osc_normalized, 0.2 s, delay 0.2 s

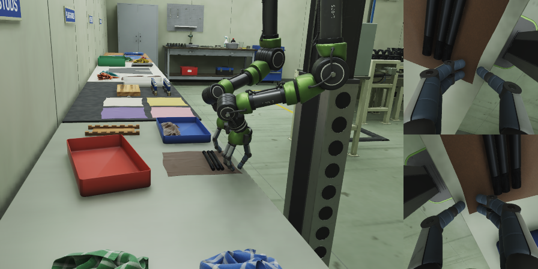R 256 -92 838, 7 3 -100, 96 -26 6, 19, tips 0 -19 145, 12 18 146, -12 18 147. L 267 97 838, 7 -4 -100, -97 -25 -6, 21, tips 0 19 145, 12 -18 146, -12 -18 146. Base. Camera 668 1257 1316, -22 -93 -29, -98 21 4

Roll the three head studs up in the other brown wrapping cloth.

[0.014, 0.002, -0.001, 0.000, 0.000, 0.000, 0.92, 0.000, 0.016, 0.000, 0.000, -0.015, 0.000, 0.000, -0.015, 0.000, 0.012, 0.006, -0.001, 0.000, 0.000, 0.000, 0.85, 0.000, -0.012, 0.000, 0.000, 0.012, 0.000, 0.000, 0.012, 0.000, 0.000, 0.000, 0.000]
